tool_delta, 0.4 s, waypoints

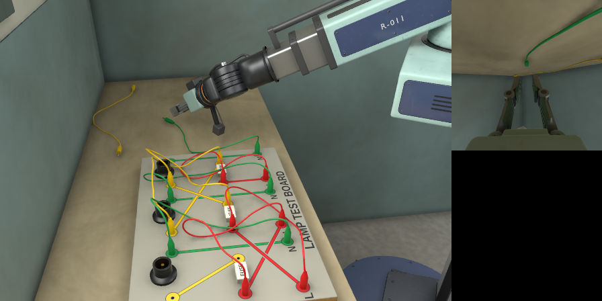R -134 500 1008, -60 57 56, -68 0 -73, 21. Base. Camera 528, -1 53 85, 100 2 0

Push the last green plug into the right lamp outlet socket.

R510500559
